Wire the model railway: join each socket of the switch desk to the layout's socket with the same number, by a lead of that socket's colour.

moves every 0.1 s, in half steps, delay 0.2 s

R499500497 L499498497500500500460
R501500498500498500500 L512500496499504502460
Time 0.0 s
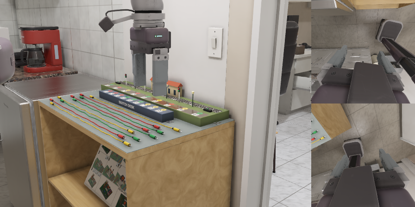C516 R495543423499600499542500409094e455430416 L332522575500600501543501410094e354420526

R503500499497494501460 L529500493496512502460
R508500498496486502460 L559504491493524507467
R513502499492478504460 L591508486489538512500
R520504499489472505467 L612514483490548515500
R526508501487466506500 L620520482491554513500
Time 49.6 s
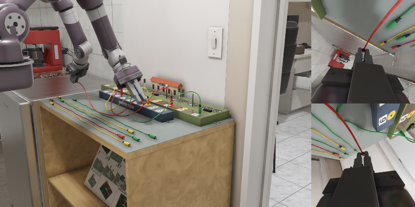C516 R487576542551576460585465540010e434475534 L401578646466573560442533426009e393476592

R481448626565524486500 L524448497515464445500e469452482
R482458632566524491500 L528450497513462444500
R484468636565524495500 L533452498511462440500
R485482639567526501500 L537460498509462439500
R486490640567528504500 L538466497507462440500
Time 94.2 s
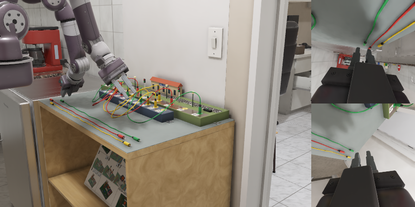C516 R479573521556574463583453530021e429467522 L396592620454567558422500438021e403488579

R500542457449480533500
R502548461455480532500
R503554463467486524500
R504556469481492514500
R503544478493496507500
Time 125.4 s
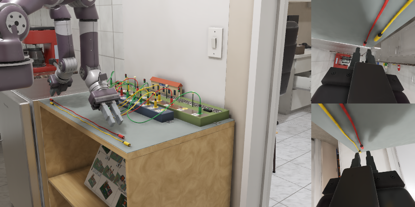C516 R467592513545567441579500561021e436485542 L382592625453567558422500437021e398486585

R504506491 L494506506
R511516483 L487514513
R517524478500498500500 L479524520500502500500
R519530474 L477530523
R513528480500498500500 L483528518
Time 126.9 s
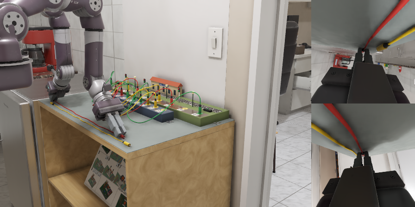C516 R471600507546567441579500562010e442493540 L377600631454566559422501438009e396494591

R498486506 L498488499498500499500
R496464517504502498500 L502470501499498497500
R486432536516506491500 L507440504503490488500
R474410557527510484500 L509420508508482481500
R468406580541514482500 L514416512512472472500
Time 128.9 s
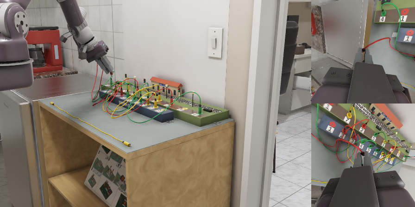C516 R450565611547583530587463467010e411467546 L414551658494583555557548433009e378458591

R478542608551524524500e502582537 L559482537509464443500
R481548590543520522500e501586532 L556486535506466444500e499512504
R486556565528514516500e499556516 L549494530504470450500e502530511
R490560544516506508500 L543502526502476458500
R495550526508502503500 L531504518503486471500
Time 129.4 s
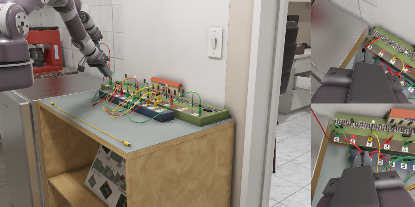C516 R445577637540576552581497441010e411487556 L429547669516578561591513460009e379463594

R498536511 L518506509503494485500
R499516502 L509502501502498494500
L502500497
hold
hold
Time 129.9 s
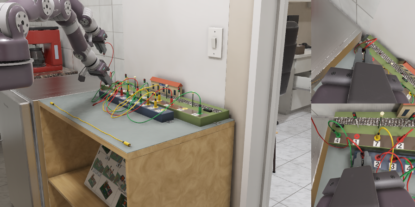C516 R444585641540574554580500441010e411496558 L434548672522574563594499467009e379468595

hold
hold
R501498496 L499498494
R500498493
hold
hold
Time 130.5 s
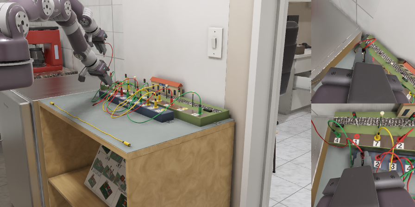C516 R444585641540574554580500441010e411496558 L434549672522574563594500467009e379468595

hold
R499504497
R498508499
R498510499
R499508497
R498508496
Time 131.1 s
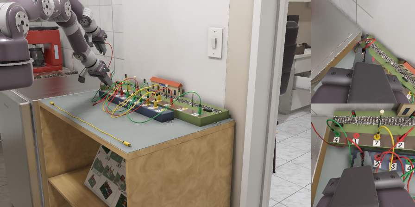C516 R444587641540574554580500441010e411498558 L434549672522574563594500467009e379468595

R499508497
R499506497
R501504496
hold
R499502494
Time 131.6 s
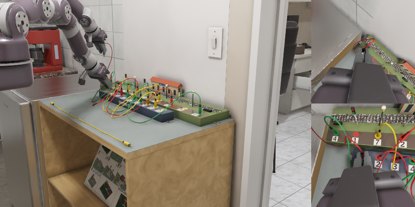C516 R444589641540574554580500441010e411500558 L434549672522574563594500467009e379468595

hold
hold
R499508494
R499516494499500502500
R500522493
R498522492496500502500
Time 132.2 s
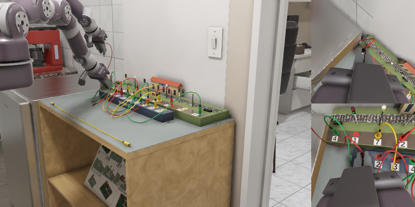C516 R444590641540574554580500441010e411501559 L434548672522574563594500467009e379468595

R499526490 L501498498
R499528490495500504500
hold
hold
hold
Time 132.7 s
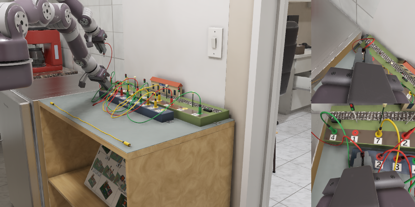C516 R444592641540574554580500440010e411504559 L434548672522574563594500467009e380468595

R499514490499500502500
R498508492500500500500
R499504494
R499500494497500501511
R499498494
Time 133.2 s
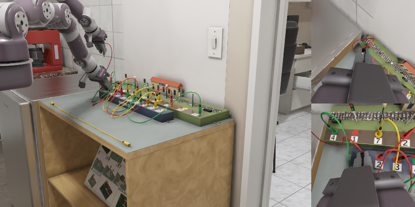C516 R444592641540574554580500440010e411503559 L434549672522574563594500467009e380468595

hold
hold
R497494493
R496482485
R494468472
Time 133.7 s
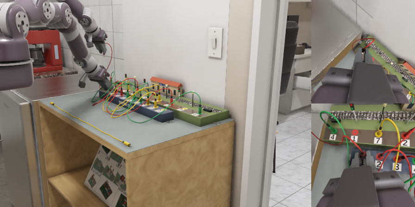C516 R444592641540574554580500441021e411502559 L434549672522574563594500467009e379468595

R493448445497496498500
R494436419490492493500
R500436399477486484500
R509446386464480478500 L502498494
R515458376454474475500 L511500491500502500500
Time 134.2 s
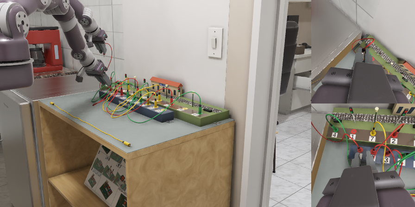C516 R442581629540575552583494444021e410483552 L434549672522574563594500467009e379468595

R520468372451472472500 L526504486502506501500
R523476369448472473500 L545516475502512501500
R526478366449474476500 L560530468500514500500
R529484366451478480500 L561548466500514500500
R529490366452480482500 L557562468501512498500
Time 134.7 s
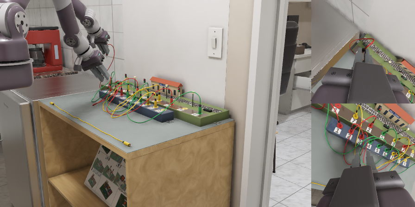C516 R447571597548582531588458476021e410463542 L441551668525574562592500462009e384472594

R528494365451482484500 L543574476501510498500
R529498363450484486500 L528580483
R529502366449488490500 L515576488
R533506364448490492500 L508570491499502497500
R533510364446492495500 L504560493
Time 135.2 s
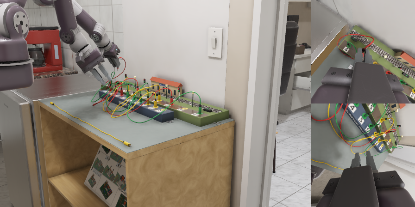C516 R454569563556583506582444513021e414456535 L453570663530575560589501455009e391488594

R533516364444496501500 L501546496
R533522364442498507500 L499532497
R535528365439498512500 L499518497
R535536372440494518500 L499508497
R535540382442490522500
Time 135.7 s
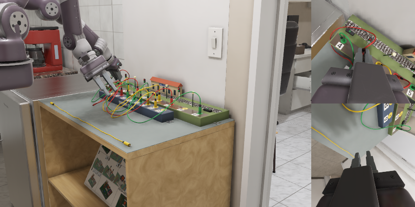C516 R462573528555578470581459543021e426461535 L454583662531574559589499454009e392498595

R532546394450488522500
R528548415461488519500
R520550434475490512500
R516550451487494506500
R512540467
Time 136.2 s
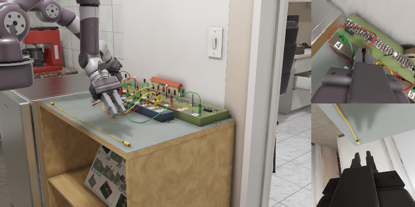C516 R471584502546568443580497560021e443477534 L455583662531574559589499454009e392499594

R505528482
R501514491500498500500
hold
hold
Re510498507
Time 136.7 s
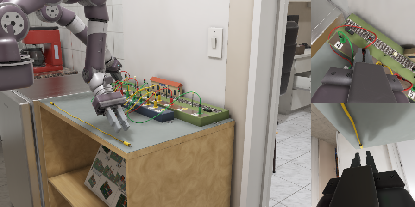C516 R473592496546567442578500562021e448485533 L455583662531574559589499454009e392499594

R498498499
hold
hold
hold
hold
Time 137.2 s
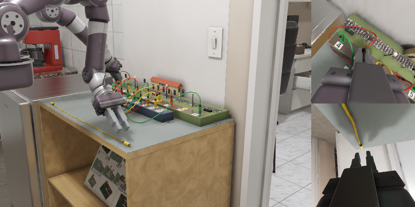C516 R473592496546567442578500562021e448485533 L454583662531574559589499454009e392499594

hold
R497498501 L497498501
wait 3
L495500497
L493506496
L495508497
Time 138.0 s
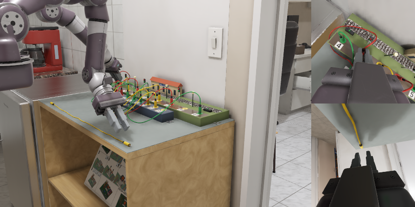C516 R473592496546567442578500562021e448485533 L454584662531574559589499454009e392499595

L497508498
L498508499
L498508499
L497508498
L497506498
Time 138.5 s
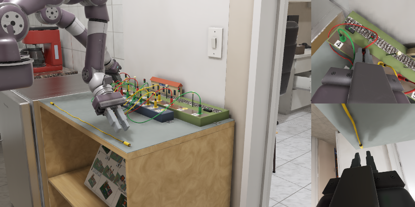C516 R473592496546567442578500562021e448485533 L454586662531574559589499454009e391501595

hold
hold
R500500500
hold
hold
L497508498499500502500
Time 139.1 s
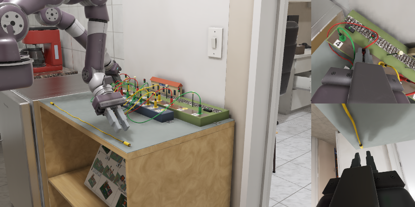C516 R473592496546567442578500562021e448485533 L454587662531574559589499454009e391502594

L497516498
L495520497
L495522497496500502500
L493524496
L493526496
